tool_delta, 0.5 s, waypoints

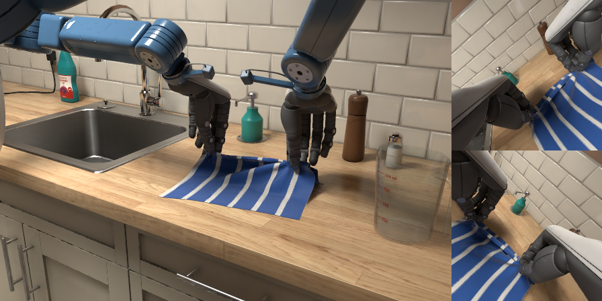R 152 374 1001, 0 100 3, 20 -3 98, 0, tips 21 56 177, 31 73 179, 6 72 177, -18 70 173, -39 73 155. L -35 369 1076, 2 100 2, -58 2 -81, 0, tips 23 -62 177, 32 -77 180, 7 -72 179, -18 -70 173, -39 -73 155. Camera 1347, 0 33 94, 100 0 0

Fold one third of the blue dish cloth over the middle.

R498501496501500500500t506542480i497475489m501490495r500500500l500501500 L500500501500500499500t504461480i495528488m500514493r500500500l500500500
